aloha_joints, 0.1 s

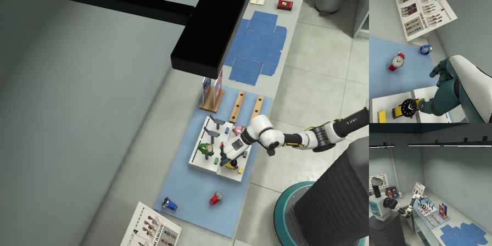R joints 25 7 102 16 -79 -15, 578 -241 175, 21 -3 -98, 94 29 19, 37, tips 15 11 124, 15 82 125, 6 44 74, -10 41 66, -21 39 59. Torso joints 450. Base. Camera 804 218 1397, -6 -49 -87, -97 24 -7
[0.435, 0.122, 1.779, 0.273, -1.377, -0.263, 0.38, 0.015, 0.011, 0.124, 0.015, 0.082, 0.125, 0.006, 0.044, 0.074, -0.010, 0.041, 0.066, -0.021, 0.039, 0.059, 0.450, 0.000, 0.000, 0.000]

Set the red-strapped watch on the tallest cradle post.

[0.489, 0.122, 1.698, 0.426, -1.387, -0.559, 0.38, 0.014, 0.011, 0.124, 0.015, 0.082, 0.125, 0.006, 0.043, 0.073, -0.010, 0.040, 0.066, -0.022, 0.039, 0.059, 0.450, 0.000, 0.000, 0.000]
